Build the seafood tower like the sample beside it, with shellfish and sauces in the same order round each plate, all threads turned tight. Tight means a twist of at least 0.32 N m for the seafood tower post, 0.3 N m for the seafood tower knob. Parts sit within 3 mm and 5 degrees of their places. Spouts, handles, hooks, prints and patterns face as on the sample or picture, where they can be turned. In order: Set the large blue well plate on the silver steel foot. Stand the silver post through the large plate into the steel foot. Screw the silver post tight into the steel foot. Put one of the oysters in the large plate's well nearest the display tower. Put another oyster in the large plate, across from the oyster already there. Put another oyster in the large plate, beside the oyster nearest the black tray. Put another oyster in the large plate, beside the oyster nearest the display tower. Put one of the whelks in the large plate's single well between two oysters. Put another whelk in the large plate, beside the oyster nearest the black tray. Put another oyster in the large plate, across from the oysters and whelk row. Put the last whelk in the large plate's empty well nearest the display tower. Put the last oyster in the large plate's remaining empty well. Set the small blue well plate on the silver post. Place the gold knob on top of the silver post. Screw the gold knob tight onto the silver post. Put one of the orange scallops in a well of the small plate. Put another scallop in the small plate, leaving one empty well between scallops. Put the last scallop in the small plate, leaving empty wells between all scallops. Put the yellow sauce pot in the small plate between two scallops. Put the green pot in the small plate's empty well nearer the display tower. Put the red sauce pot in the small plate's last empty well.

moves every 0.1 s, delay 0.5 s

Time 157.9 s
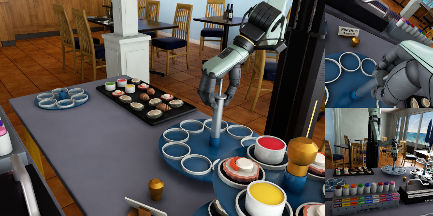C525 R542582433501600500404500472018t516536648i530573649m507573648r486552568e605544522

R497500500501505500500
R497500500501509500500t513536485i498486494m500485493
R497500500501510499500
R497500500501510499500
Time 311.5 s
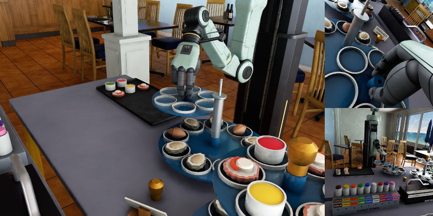C525 R523587469500600500463500407021t520534648i531574650m508573650r486551568e582589535

R500477500e499479500
R500477501e499479500
R501477501e499479499
R501478500e500480500
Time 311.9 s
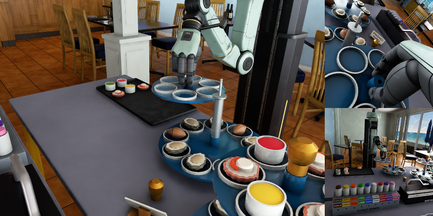C525 R522577469500600500463500407021t520534648i531574650m508573650r486551568e581579534

R500482500e503480502
R500489500e504487503
Re502496502
hold
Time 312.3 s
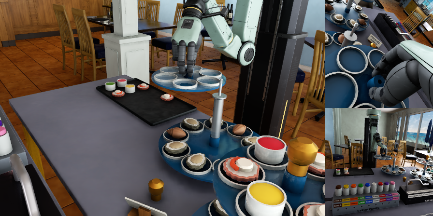C525 R522567469500600500463500407021t520534648i531574650m508573650r486551568e581569535

hold
hold
hold
R501490501
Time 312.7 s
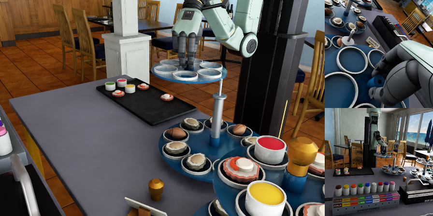C525 R522562469500600500463500407021t520534648i531574650m508573650r486551568e582561535

R501482500
R503476496500499500500
R505474491500497500500
R508481484500496500500
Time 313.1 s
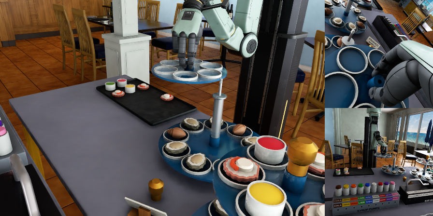C525 R522562469500600500463500407021t520534648i531574650m508573650r486551568e583561536

R512489478500494500500
R517493471500491500500
R520494465500490500500
R522495461500489499500
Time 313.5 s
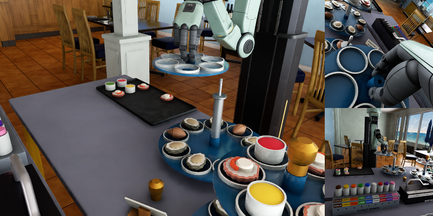C525 R523555467500600500464500407021t520534648i531574650m508573650r486551568e578561532

R522494460499488499500
R520495464499489500500t503524492m499489496r500500499
R518496469499491500500
R513499477499494500500
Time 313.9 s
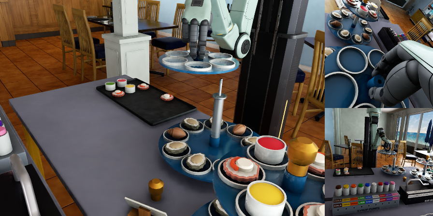C525 R529551456499600500474500403021t520534648i531574650m508573650r486551568e573560526

R508502485499496500500
R504506494
R501507499
R500504501
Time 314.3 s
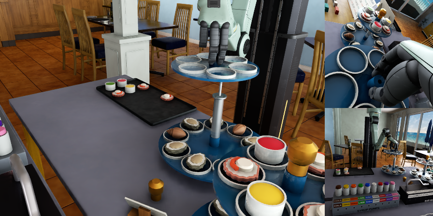C525 R539550439500600501491501400021t520534648i531574650m508574650r486551568e570558516

hold
Rt501523493
hold
R500497500500499500500
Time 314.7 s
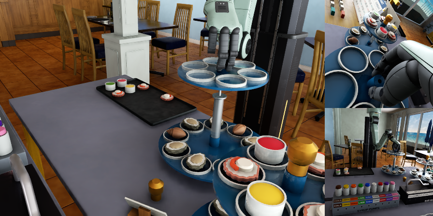C525 R542553433499600500496500400020t521534648i531574650m508574650r486551567e570557513

R500498500500497500500
R500498500499495500500
R500499499499495500500
R500501499500496500500
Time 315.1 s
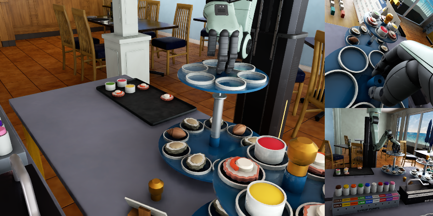C525 R542554433500600500496500400020t521534648i531574650m508573650r486551567e571558515

R500502500
R501502501
R501503501
R500503501t500523493m500489495
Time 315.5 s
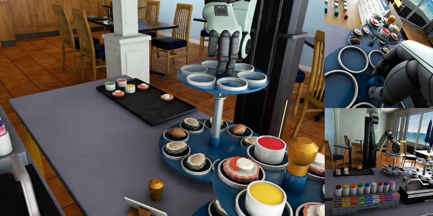C525 R542555433500600499501499400020t521534648i531574650m508573650r486551567e570558515

R500502501
R501502500
R501503500
R500503501
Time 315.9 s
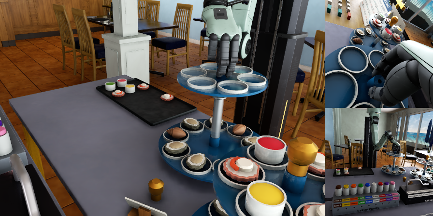C525 R542557433500600500504500400020t521534648i531574650m508573650r486551567e571558515

R500502501
R500502501
R500503500
R500503500
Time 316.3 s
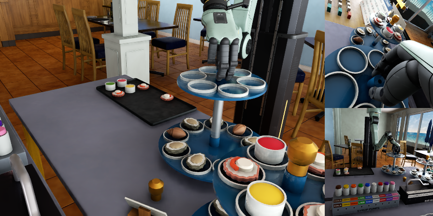C525 R542559433500600500504500400021t520534648i531574650m508574650r486551567e572558517

R501502501
R501502501
R500503501
R500503500
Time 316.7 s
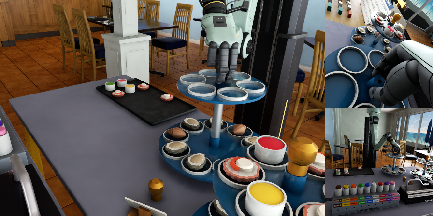C525 R542562433500600500504500400021t520534648i531574650m508574650r486551567e573559518

R500502500
R500502500
R500503501
R500502501
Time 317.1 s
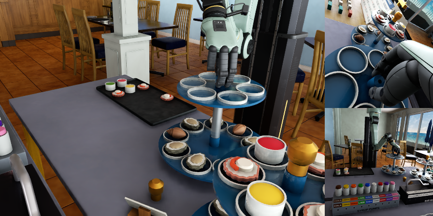C525 R542564433500600500504500400021t520534648i531574650m508574650r486551567e574559520

R500500501
hold
hold
hold
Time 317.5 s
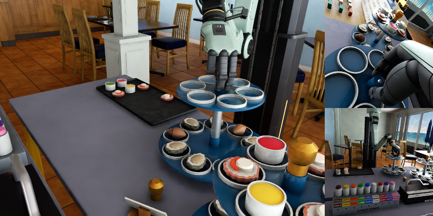C525 R542567433500600500504500400021t520534648i531574650m508574650r486551567e574559521

R501497500500502500500
R500497500500504500500
R500497501500504500500
hold
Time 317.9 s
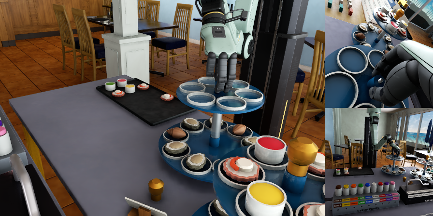C525 R542568433500600500504500400021t520534648i531574650m508574650r486551567e575560522

hold
R500497500
R500499500t501518495i499491497m500491496
R500500500t500506499i500497499m500497499
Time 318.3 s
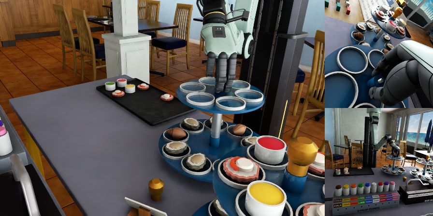C525 R542568433500600500500500400021t520534648i531574650m508574650r486551567e575560522

R500499501t500499500i500501500m500501500
R500498501
Ri499501500m500501500
Rt500500499
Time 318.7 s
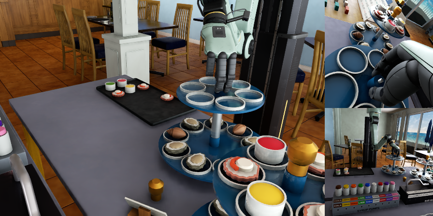C525 R542568433500600500499500400021t520534648i531574650m508574650r486551567e576560522

Rt500498500i500503500m500503500
Rt500494500i500507500m500508499r500499504
R500499500t500491500i500511499m500513498r500499506
R500493500t500490500i500511500m500513499r500499507
R500486501t500490500i500511500m500511500r500499507
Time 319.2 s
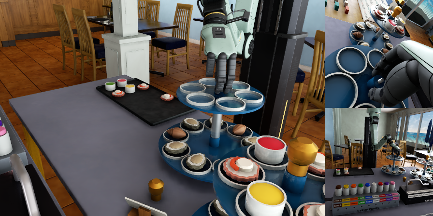C525 R542568433500600500499500400025t520532649i531577650m508576651r486551567e576560523

R500481500t500493500r501499506
R500480501t500497500r501499505
R497483504500501500500i500502500
R493489509500504500500
R488492516500508500500
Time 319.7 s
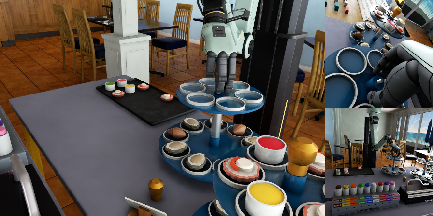C525 R542567433500600500499500400045t520524648i531587650m508588649r486550573e575560522

R482494524501511500500
R476495531501514500500
R472496536500517500500
R470496538500518500500
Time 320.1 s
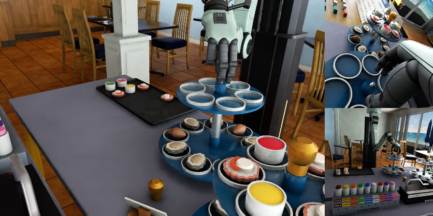C525 R541559434499600499498499400057t519517648i531594650m508594650r487549579e572559518

R470496539501518500500
R469495539501519500500
R469496538501519500500
R470496539501518501500
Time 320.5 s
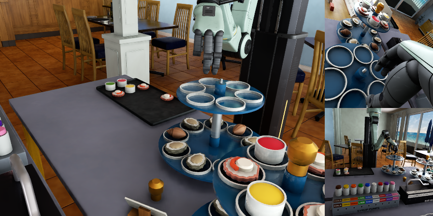C525 R533556444500600500482500402058t519518648i531595650m508594650r487549580e572559522

R470496539501518501500
R469496539501519500500
R469496539501519500500
R469496538501518501500
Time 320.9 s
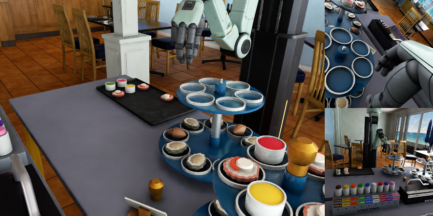C525 R520554461500600499455499411058t519518648i531595650m508594650r487549580e573560527

R470496539501518501500
R472497540501519500500
R474498541501519500500
R475499541501518500500
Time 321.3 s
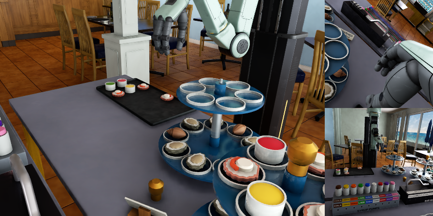C525 R508552476500600499435499424058t519518648i531595650m508594650r487549580e572560530

R476500542501518501500
R478501543501519501500
R480501543501519500500
R481502544501518500500
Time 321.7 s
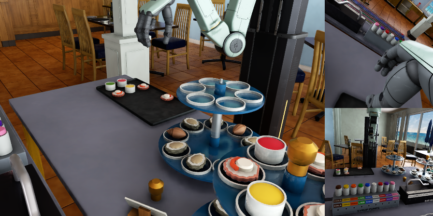C525 R494550496500600499414500449058t519518648i531595650m508594650r487549580e568560532

R482503545501518500500
R485505546502519500500
R487505547502519501500
R488506547501518501500
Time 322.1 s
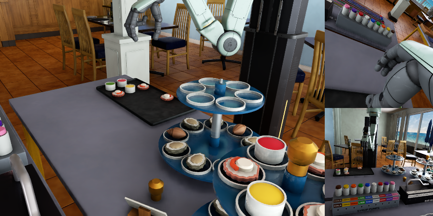C525 R483550515500600499403500475058t519518648i531595650m508594650r487549580e565559535

R489507548501518500500
R490508549501519500500
R490507549501519500500
R491508548501519500500
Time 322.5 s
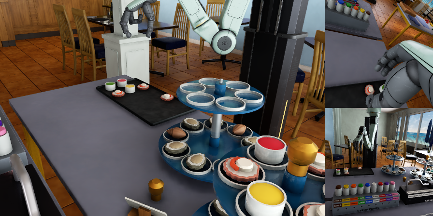C525 R476551535501600499400501503058t519518648i531595650m508594650r487549580e562559538

R491508548501519500500
R491507549501518501500
R491508549501518500500
R491508549502519500500
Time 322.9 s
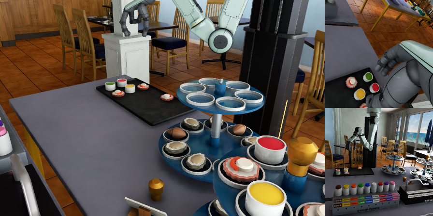C525 R471554556500600499405500531058t519518648i531595650m508594650r487549580e561558542

R491508548502519500500
R490507547501518500500
R491507546501517500500
R492506540501515501500
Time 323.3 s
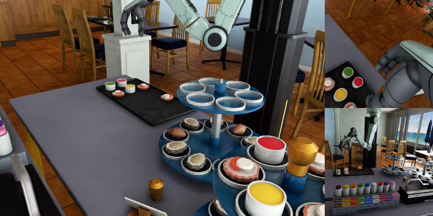C525 R468557575500600498416501554058t519518648i531595650m508594650r487549580e557557546

R494505532501512501500
R496503523501509500500
R497502514501506500500
R498501506
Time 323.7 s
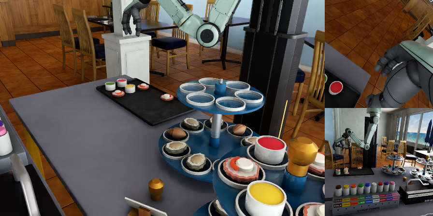C525 R464561599500600499437501578058t519518648i531595650m508594650r487549580e550554552

hold
R500500500
hold
hold
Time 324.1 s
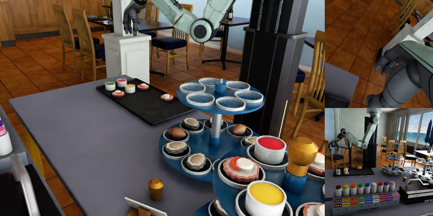C525 R461563614500600499453501588058t519518648i531595650m508594650r487549580e545551557

B499500504
B497500513
B494500522
B492500531
R501499499 B491500538
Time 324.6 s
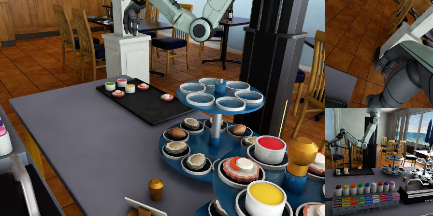C525 R461564616500600499455500589058t519518648i531595650m508594650r487549580e544550558

B490500545
B488499551
B486499556
R500500500 B485499560
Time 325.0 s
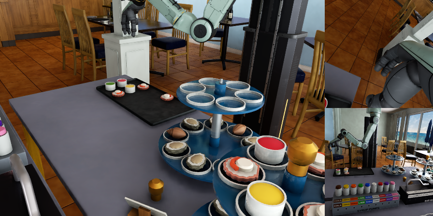C525 R459564610500600499451500587058t519518648i531595650m508594650r487549580e545551557

B485499562
B485499563
R500500499 B484499564
B484499563
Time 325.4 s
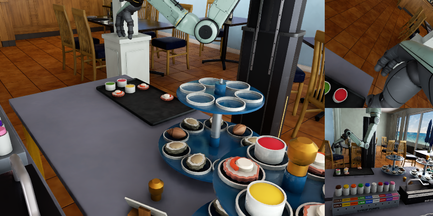C525 R456564594500600499440500580058t519518648i531595650m508594650r487549580e548551552

B485499560
B487499556
B488499552
B489499547
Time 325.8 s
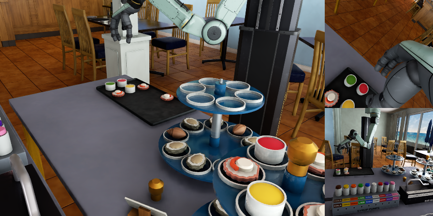C525 R455564567500600500424500565058t519518648i531595650m508594650r487549580e554550546

B490499540
R500500501 B492500532
B494500524
R499500501 B496500516
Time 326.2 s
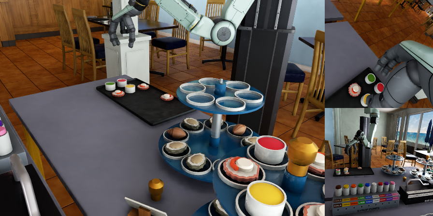C525 R459564546500600500415500552058t519518648i531595650m508594650r487549580e560551542

R499500501 B498500507
B502500505
B507500511
B512500520
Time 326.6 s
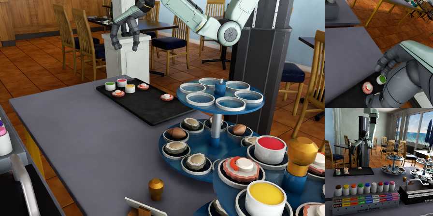C525 R464564530500600500408500540058t519518648i531595650m508594650r487549580e565551539

R501500497 B517500529
R501500496 B522500538
B526501546
B529501552
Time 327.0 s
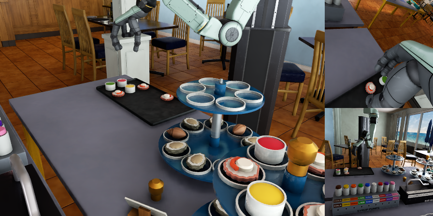C525 R465564527500600499407500537058t519518648i531595650m508594650r487549580e566551539

B532502556
B535502560
R501500499 B537502562
B538502563
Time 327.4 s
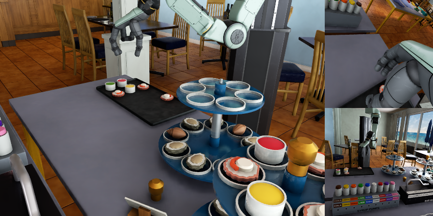C525 R469564504500600499404500528058t519518648i531595650m508594650r487549580e568551528

B538502564
B537502563
B536502562
B534502558
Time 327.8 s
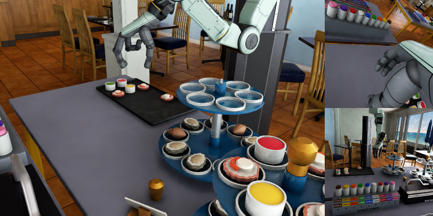C525 R478564470500600499401500513058t519518648i531595650m508594650r487549580e573551506

B531502552
B527502546
B523501539
R499499502 B519501530
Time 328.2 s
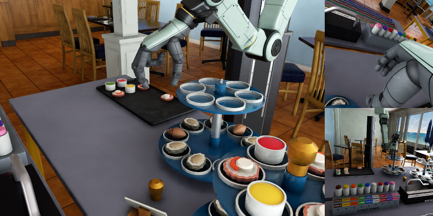C525 R502564423500600500400500491058t519518648i531595650m508594650r487549580e585551482

B514501523
B509501515
R498500502
R498500502
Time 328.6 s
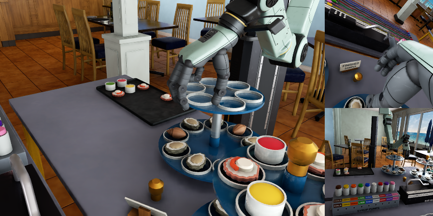C525 R525564393500600500403500475058t519518648i531595650m508594650r487549580e598551465

hold
hold
hold
hold
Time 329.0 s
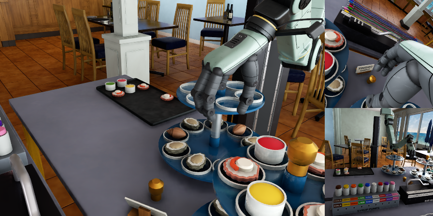C525 R535564383500600500405500469058t519518648i531595650m508594650r487549580e605551457

hold
hold
R496503504500502500500 B500500500
R493508507500504500500
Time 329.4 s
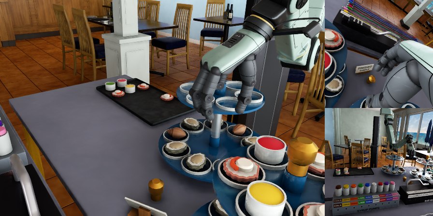C525 R534564384500600500405500470058t519518648i531595650m508594650r487549580e604551457

R489514511500507500500
R484518515500510500500
R478523519500513500500
R474528521500515500500
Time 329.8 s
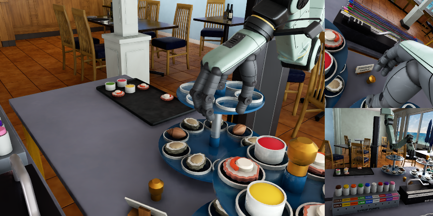C525 R534564384500600500405500470058t519518648i531595650m508594650r487549580e604551457

R471532517500516500500
R469534511500517501500
R469534504500517501500
R470532497500515501500
